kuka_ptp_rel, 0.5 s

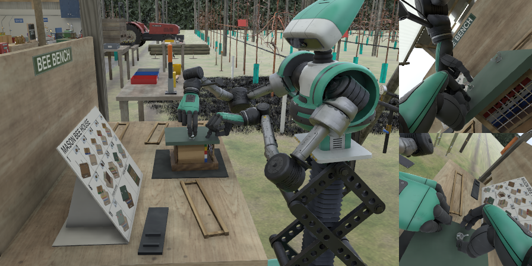R joints 62 26 -43 96 77 -87 -28, 488 -19 150, 0 0 -100, 16 99 0, 27, tips 15 25 124, 24 67 125, 6 68 125, -10 40 66, -21 39 59. L joints 43 15 -77 124 -39 -105 59, 428 -21 126, 63 22 -74, -77 5 -64, 0, tips 21 -44 80, 17 -51 125, 6 -44 75, -10 -40 66, -23 -38 60. Torso joints 272. Base. Camera 524 1255 547, -4 -95 -30, -100 4 0

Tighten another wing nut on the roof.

R: PTP_REL {A1 -1.25, A2 0.29, A3 -0.38, A4 0.05, A5 -0.60, A6 1.06, A7 -0.76}
R: GRIP(28.0)
R: SET_index({index_x 0.0, index_y 1.4, index_z 0.5})
